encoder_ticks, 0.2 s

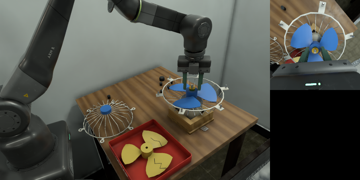R joints -5 51 63 0 66 -51, 676 -16 166, 0 0 -100, 82 -57 0, 42. Torso joints 450. Camera 308 -524 571, 22 81 -55, 94 -33 -11
1995,2625,2765,2046,2802,1470,42,450

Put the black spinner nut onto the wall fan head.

1993,2605,2750,2046,2836,1472,42,450
